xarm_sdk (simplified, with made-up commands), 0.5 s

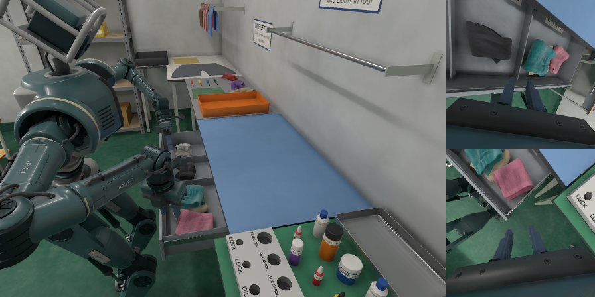R 295 -299 929, 8 15 -99, 87 -50 -1, 33. L 311 197 852, 11 -50 -86, -1 -87 50, 24. Base. Camera 327 -861 1472, 18 83 -52, 98 -22 0
right.set_servo_cartesian([295.0, -298.6, 928.6, -179.4, -9.8, 59.9])
right.set_gripper_position(252)
left.set_servo_cartesian([310.6, 196.6, 851.6, 150.0, -5.7, 2.7])
left.set_gripper_position(185)
base.move(0.0, 0.0, 0.0)

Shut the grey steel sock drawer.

right.set_servo_cartesian([294.8, -298.5, 928.7, -179.4, -9.7, 60.0])
left.set_servo_cartesian([248.7, 236.5, 841.4, 151.1, -8.2, 1.5])
left.set_gripper_position(110)
